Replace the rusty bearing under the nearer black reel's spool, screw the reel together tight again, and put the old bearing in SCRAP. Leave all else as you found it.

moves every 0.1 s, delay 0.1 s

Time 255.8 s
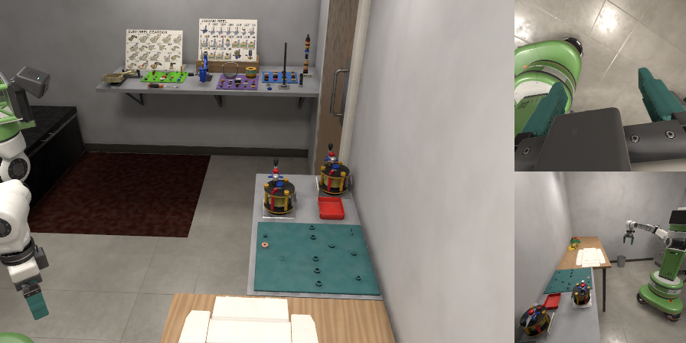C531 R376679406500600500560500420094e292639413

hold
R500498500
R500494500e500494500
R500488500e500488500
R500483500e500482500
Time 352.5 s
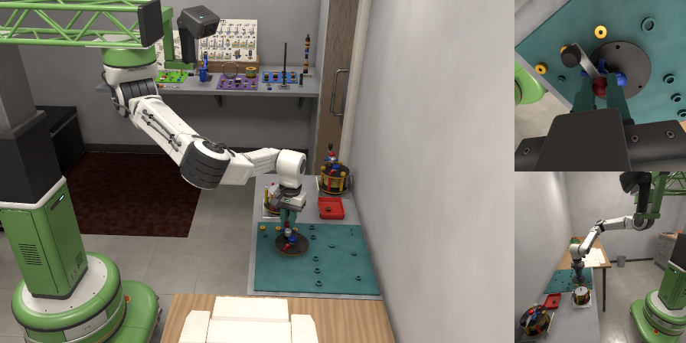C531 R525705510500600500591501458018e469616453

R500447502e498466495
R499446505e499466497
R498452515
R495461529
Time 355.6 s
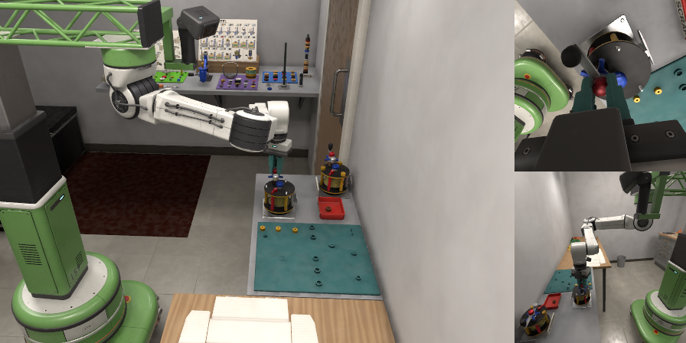C531 R517688564500600500591500458018e495609483

hold
hold
hold
R499493499
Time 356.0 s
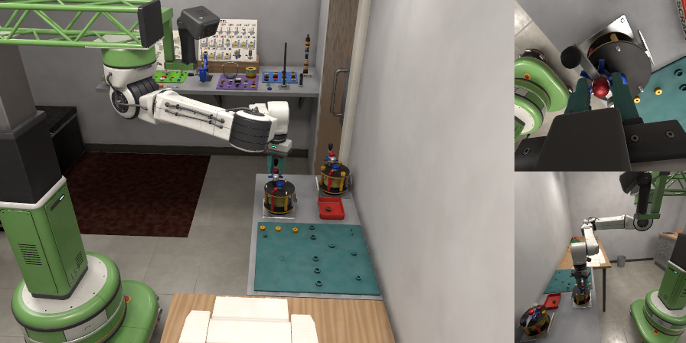C531 R517688564500600500591500458030e495609483

R499481499e500485498
R504472491
R510471477
R515478463500503500500
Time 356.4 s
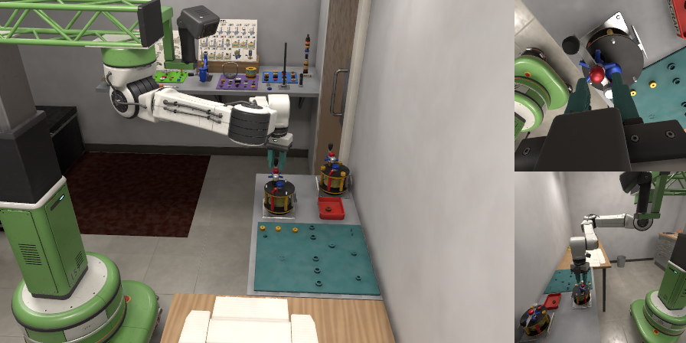C531 R518680561500600500591500458030e494604482

R518488455500509500500
R520496451500513500494e479493470
R520499449500515500500e480493474
R520505451500515500500
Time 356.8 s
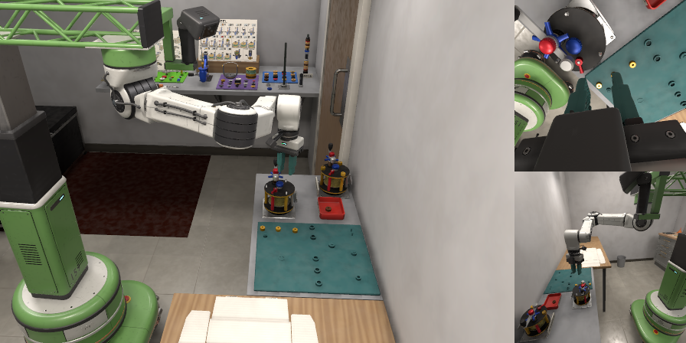C531 R526676542500600500584500446030e486600469

R519514454500515500500
R515528461499515500500
R511538473499515500500
R506548485500514500500e498528500
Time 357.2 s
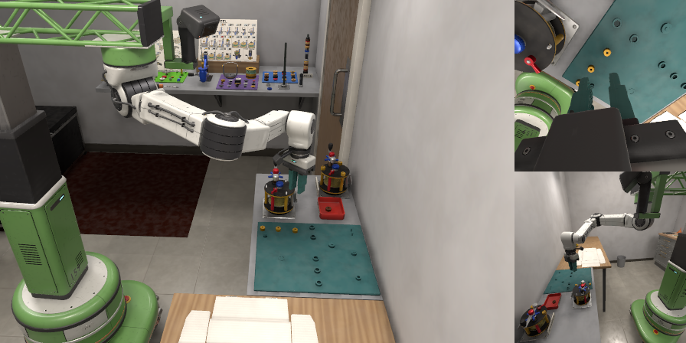C531 R533684524500600500570500429024e479603461

R502552494500514500500
R500551498500514499500
R500548500500514499500
R500537500500511499500
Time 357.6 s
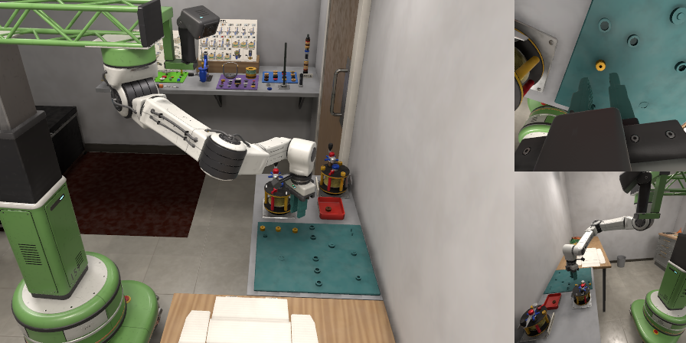C531 R534705521500600500554500416024e479616462

R500522500499506500500e500513505
R500510500e501503503
R500503501500501500500
hold
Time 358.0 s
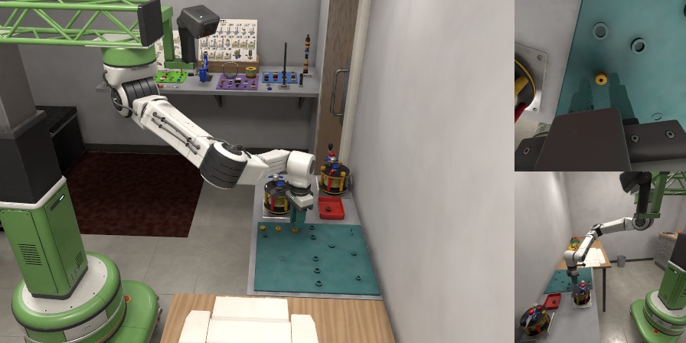C531 R534714521500600500547500412024e479624464

hold
R500509499
R500518499
R500518500
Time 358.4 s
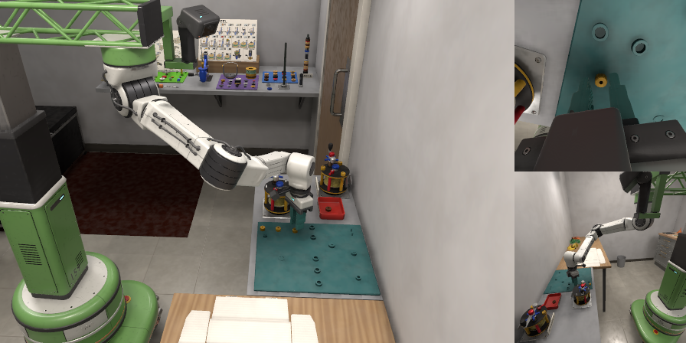C531 R534717521500600500547500412024e479625464

R500511501500500499500
hold
R499501500
hold
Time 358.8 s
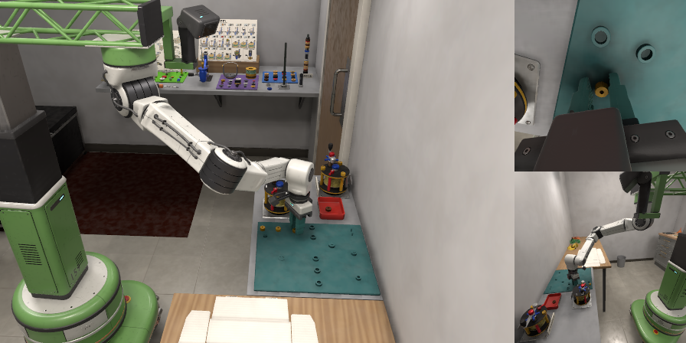C531 R534721521500600500547500412024e478628466

R500500500500500500476
hold
hold
hold
hold
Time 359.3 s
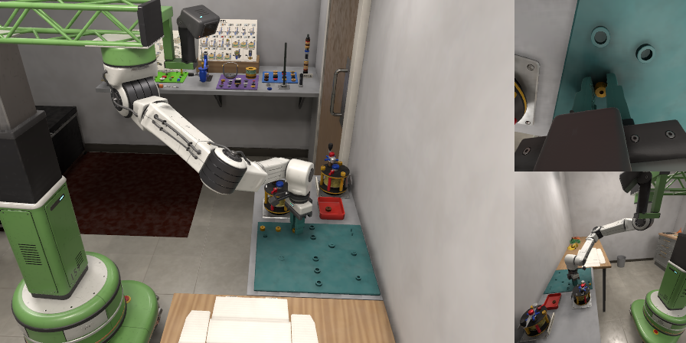C531 R534721521500600500547500412018e478628466

hold
R500488500
R500467500e501478492
R500451501e502468490
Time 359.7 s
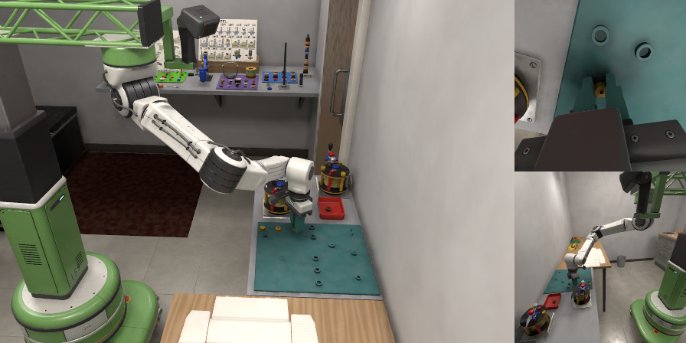C531 R534718521500600500547500412017e478628465

R500446502e501468491
R501451511e505472498
R502458524e512477508
R503471538e519486519
